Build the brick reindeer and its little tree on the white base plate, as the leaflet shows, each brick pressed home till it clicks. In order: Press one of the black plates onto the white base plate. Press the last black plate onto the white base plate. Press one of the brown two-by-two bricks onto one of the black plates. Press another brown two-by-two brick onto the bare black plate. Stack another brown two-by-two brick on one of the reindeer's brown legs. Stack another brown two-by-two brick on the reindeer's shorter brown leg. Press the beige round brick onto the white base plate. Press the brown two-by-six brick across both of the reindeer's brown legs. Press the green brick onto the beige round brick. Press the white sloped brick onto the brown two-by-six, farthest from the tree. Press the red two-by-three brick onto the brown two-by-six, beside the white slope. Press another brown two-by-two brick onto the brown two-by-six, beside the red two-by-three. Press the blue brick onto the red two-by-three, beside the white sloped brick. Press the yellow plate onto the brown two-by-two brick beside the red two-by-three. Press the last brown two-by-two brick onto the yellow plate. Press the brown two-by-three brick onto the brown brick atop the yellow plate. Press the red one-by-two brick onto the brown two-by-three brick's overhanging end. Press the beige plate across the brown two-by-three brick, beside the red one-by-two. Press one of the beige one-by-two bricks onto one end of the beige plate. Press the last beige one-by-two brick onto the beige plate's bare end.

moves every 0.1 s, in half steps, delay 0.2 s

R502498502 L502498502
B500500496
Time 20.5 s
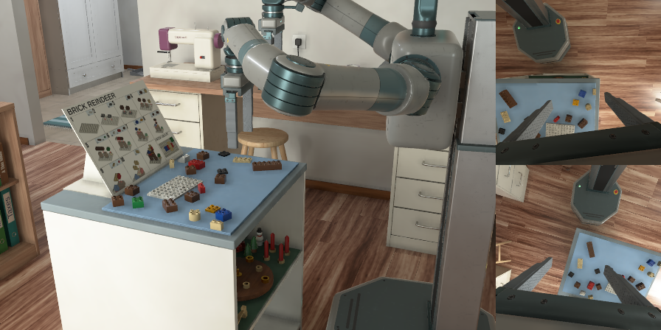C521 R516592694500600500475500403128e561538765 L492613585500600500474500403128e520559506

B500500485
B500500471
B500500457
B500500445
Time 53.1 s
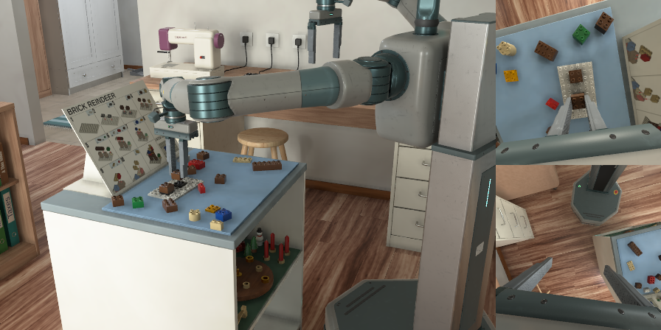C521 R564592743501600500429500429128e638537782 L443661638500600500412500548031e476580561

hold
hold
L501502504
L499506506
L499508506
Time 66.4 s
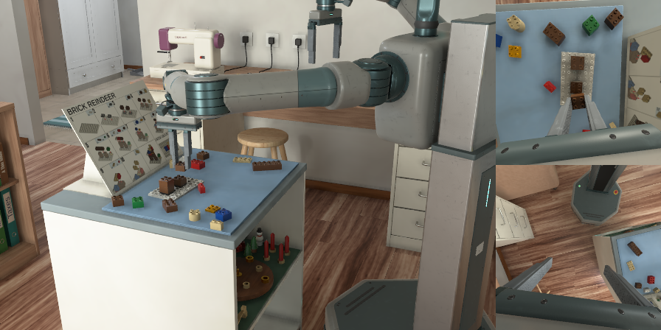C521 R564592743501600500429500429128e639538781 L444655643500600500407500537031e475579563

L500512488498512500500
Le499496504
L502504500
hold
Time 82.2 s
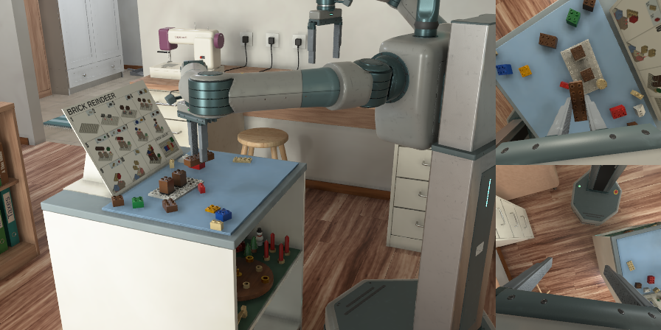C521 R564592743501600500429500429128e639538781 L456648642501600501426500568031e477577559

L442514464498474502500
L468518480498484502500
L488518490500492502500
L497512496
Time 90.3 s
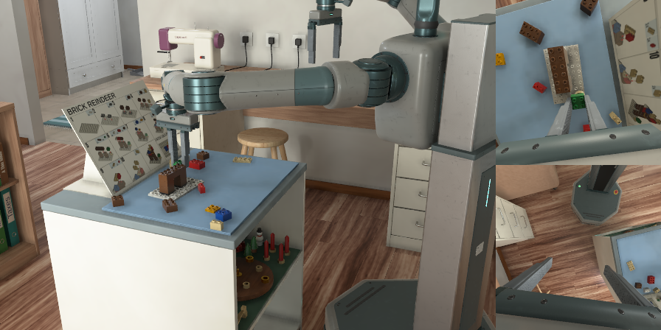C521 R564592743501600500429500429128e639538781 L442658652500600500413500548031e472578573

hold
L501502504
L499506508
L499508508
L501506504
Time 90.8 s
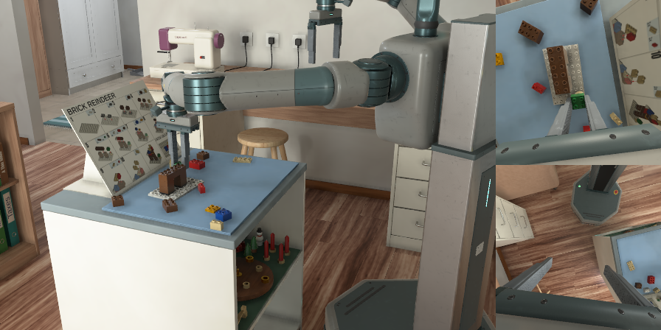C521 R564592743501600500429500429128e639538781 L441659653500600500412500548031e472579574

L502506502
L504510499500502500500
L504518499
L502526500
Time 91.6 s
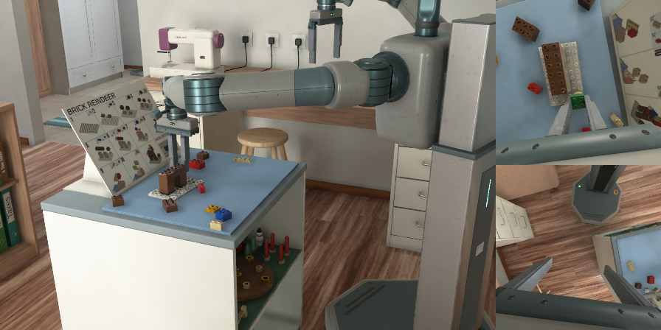C521 R564592743500600500429500429128e638537781 L441662653499600500413499549031e471580575

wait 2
L504512499
L504502499500500500514
L504500499
L502494500
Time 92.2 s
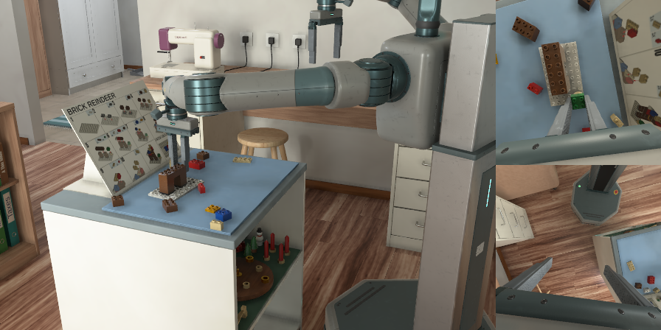C521 R564592743500600500429500429128e638538781 L441662654500600500413500549031e471580575

hold
L504490499
L502484500
L502474500500502500500
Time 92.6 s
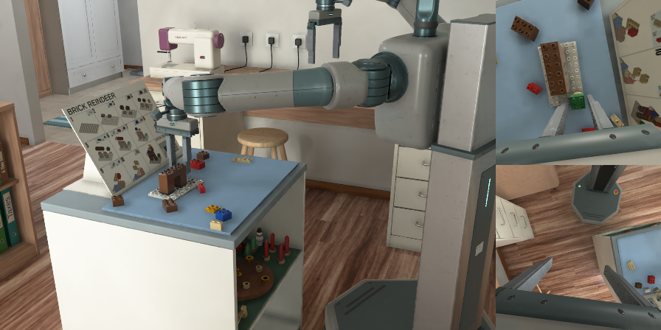C521 R564592743501600500429500429128e639538781 L441662654500600500413500549045e471580575

L502458500500512500500
L502450502500522500500
L504450509500536500500
L502462520500544500497
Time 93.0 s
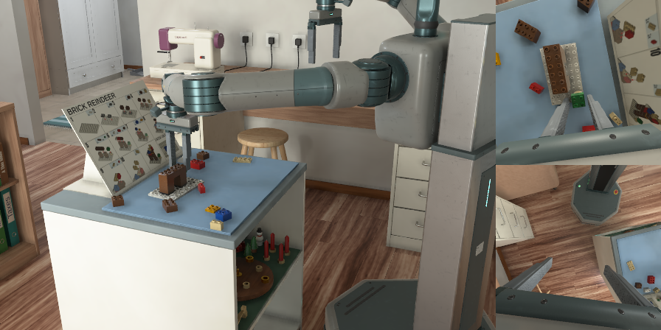C521 R564592743501600500429500429128e639538781 L441659653500600500414500550045e471579574

L502480534500548500500e491486540
L501494547500548500500e489492551
L500502555500550500500
L500504557500550500500
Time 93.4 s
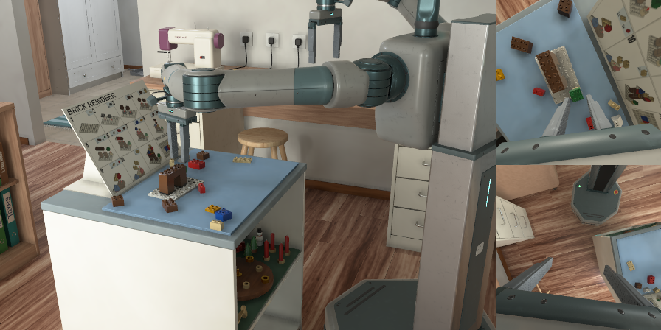C521 R564592743501600500429500429128e639538781 L441652656500600500427500569042e471577576

L502508557500550500500
L503508558500550502500
L502508557500550502500
L501508559500550502500
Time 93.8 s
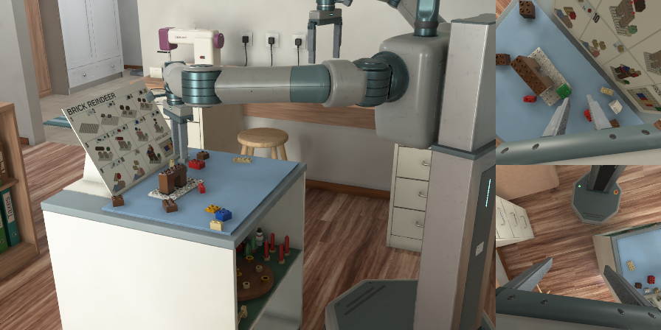C521 R564592743501600500429500429128e639537781 L441653667501600500454500589042e469577588

L500506557500550500500
L500508557500550500500
L500508557500550500500e500500565
L502510557500548502500e500502565
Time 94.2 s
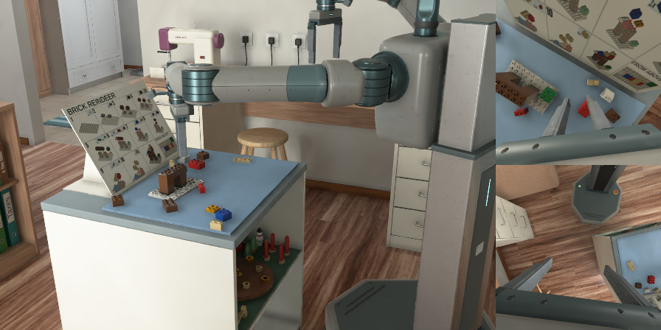C521 R564592743501600500429500429128e639537781 L441655676500600500481500598042e468578597

L500508557500548502500
L500510557500550502500
L502512553502550500500
L501512549502548500500
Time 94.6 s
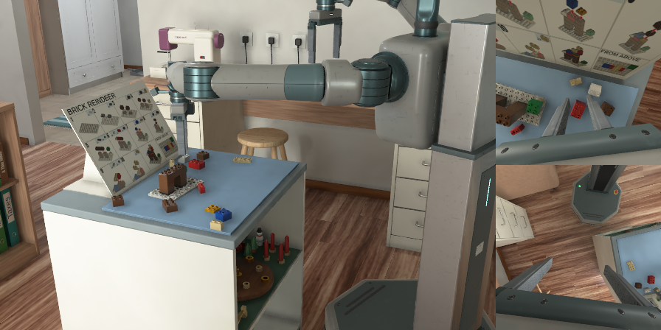C521 R564592743501600500429500429128e639537781 L440657686500600500510500599042e468579607

L501512538502542502500
L501510528500536502500
L503508516
L501502508500512500500
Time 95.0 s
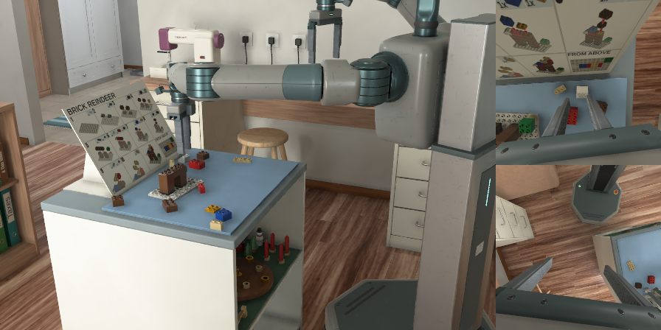C521 R564592743501600500429500429128e639537781 L440659694501600500537500593042e469581615

hold
hold
hold
L504516499500502500500
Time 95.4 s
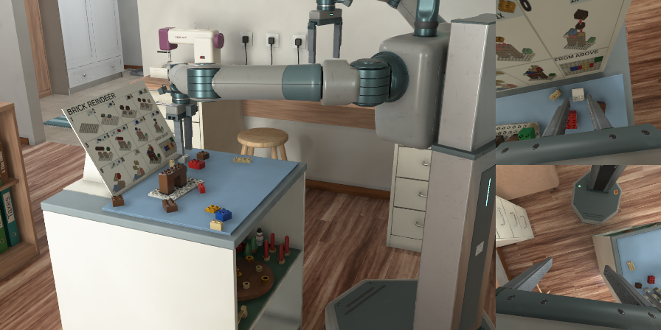C521 R564592743501600500429500429128e639537781 L440660695501600500544500590042e469581616

L504532499500506500500
L504540499
L502536500500504502500
L502524500e502506510
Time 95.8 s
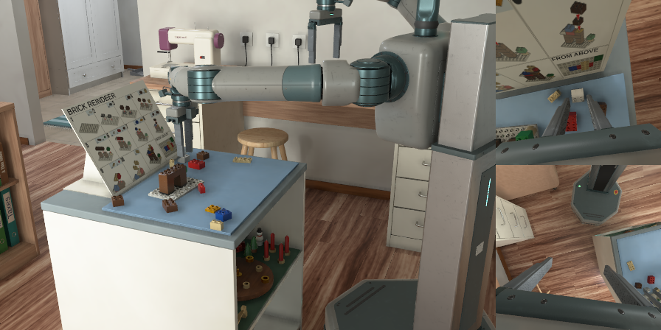C521 R564592743501600500429500429128e639537781 L440664696501600500546500589042e469583616

Le501502508
hold
L502498500500500500460
hold
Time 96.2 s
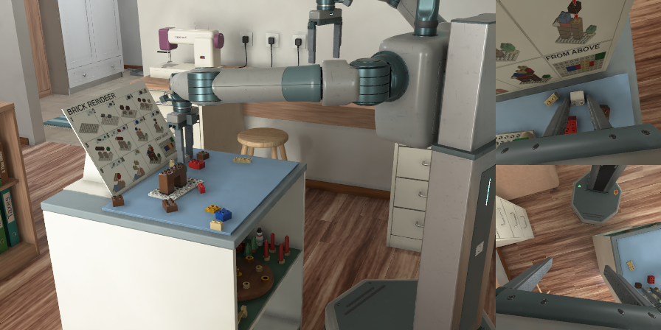C521 R564592743501600500429500429128e639537781 L440668696500600500547500589042e469584617

hold
hold
L502496498
hold
hold
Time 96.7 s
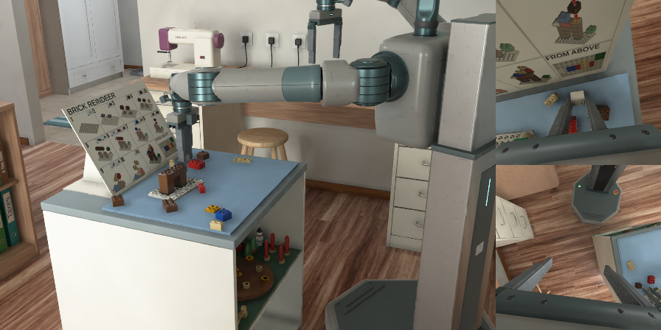C521 R564592743501600500429500429128e639537781 L440668696500600500547500588031e469584617

hold
L501480494500490500500
L501464486500478500500
L500448469500466500500
L499442451500460500500
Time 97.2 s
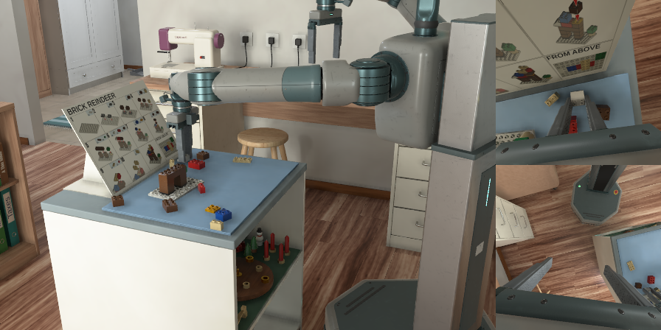C521 R564592743501600500429500429128e639537781 L440667695500600500546500589031e469584616

L496444436500456500500
L497448427500454500500
L496456421500454498500
L495458420500454498500e501478429
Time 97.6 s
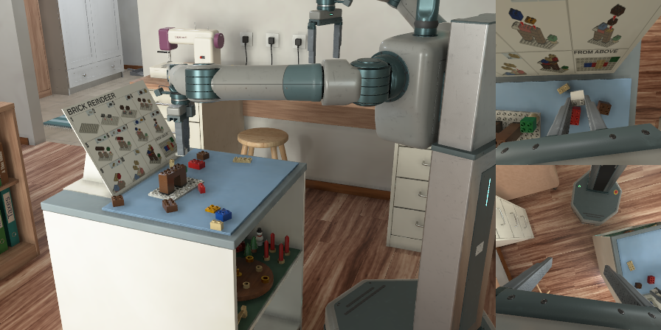C521 R564592743501600500429500429128e639537781 L439658687500600500522500598031e468579605

L495464418500454498500
L496466415500452500500
L496470415500452500500
L496472413498454500500
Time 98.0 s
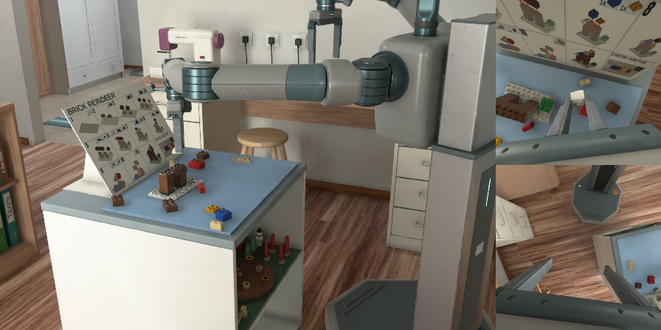C521 R564592743501600500429500429128e639537781 L438652675500600501499499600031e468576595

L494474414498454498500
L494476414498454498500
L496478413500454500500
L496480413500454500500
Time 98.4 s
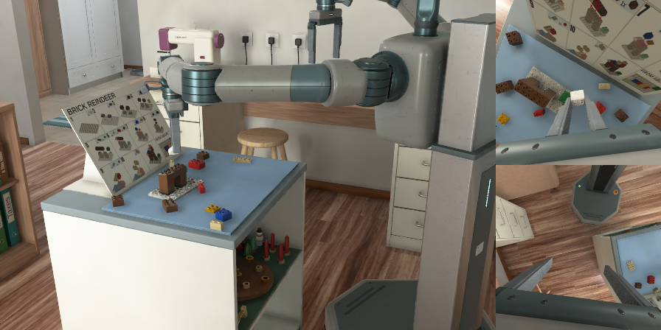C521 R564592743501600500429500429128e639537781 L437647661500600500471500596031e470575582

L496482411500454500500
L496484413500454500500
L496488411500454500500
L496490413498454500500e524496441
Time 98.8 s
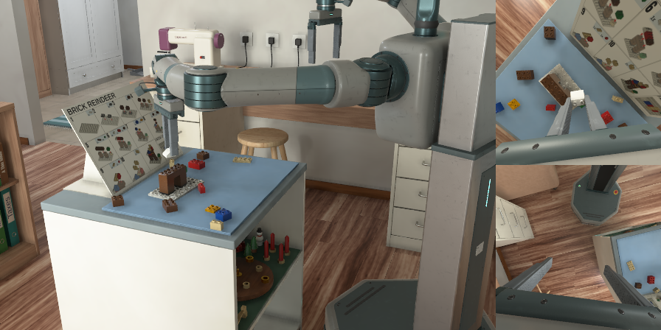C521 R564592743501600500429500429128e639537781 L436644646500600501447499584031e473575569

L494496416498452498500
L496500423500454498500
L497508440500460500500
L498516456500468500500
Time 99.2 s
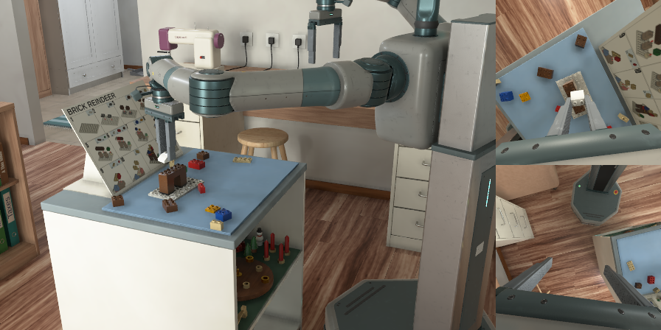C521 R564592743501600500429500429128e639538781 L435643630500600500423500564031e479575555

L502518475498480500500
L502518487
L504512497
hold
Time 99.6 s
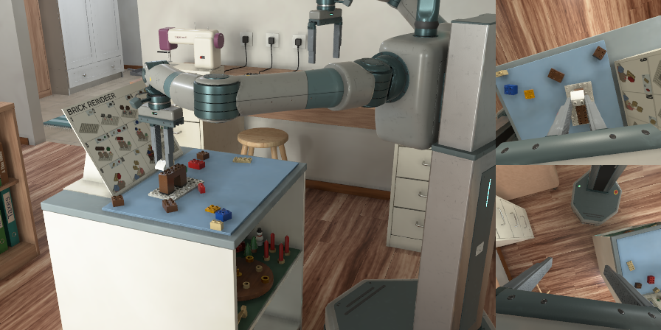C521 R564592743501600500429500429128e639538781 L434646623500600500413500550031e480577551

hold
hold
L498500502
L497504505
L497506505500498502500
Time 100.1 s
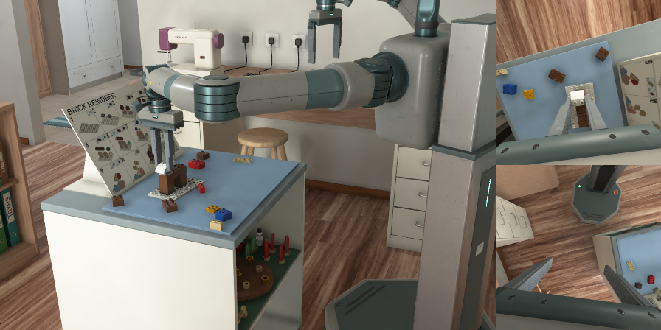C521 R564592743501600500429500429128e639538781 L434647623500600500413500549031e480577551

L499506504
L502508502
L502510500
L504516499
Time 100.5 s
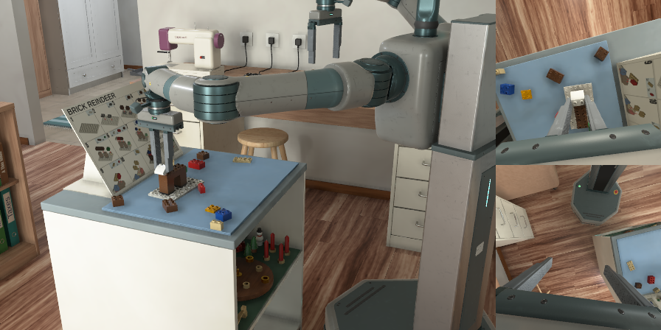C521 R564592743501600500429500429128e639538781 L434649623500600500413500549031e480577552

L502518500
L502518500
hold
hold
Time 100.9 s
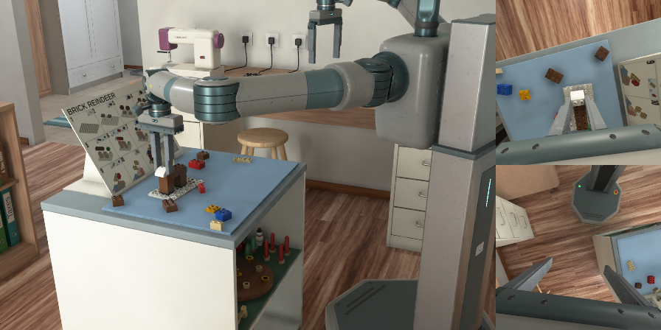C521 R564592743500600500429500429128e639538781 L434650623499600500413500548031e480578552

hold
L502506500
L502498500500500498514
hold
hold
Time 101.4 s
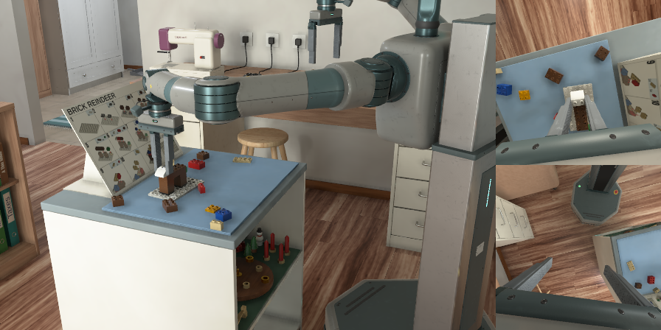C521 R564592743500600500429500429128e638538781 L434650623499600500413500548031e480578552

hold
L506488499502498502500
L504472499500490502500
L502452500500478502500
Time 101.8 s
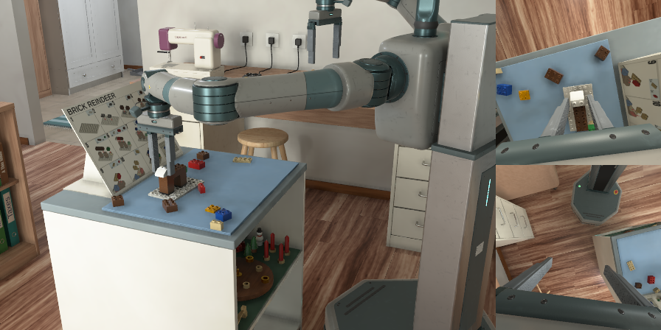C521 R564592743501600500429500429128e639538781 L433651623500600500413501549045e480578552

L502426502500464500500
L505408505500456500497
L510402521500452500500
L516410540500452500500e483468540
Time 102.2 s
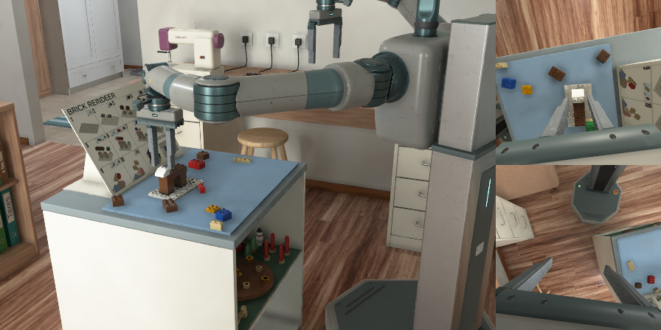C521 R564592743501600500429500429128e639538781 L434645623500600500408500539045e480577552

L522438565500450500500e477470553
L528468584500450498500e472474568
L532500594500450498500
L532520596500450500500
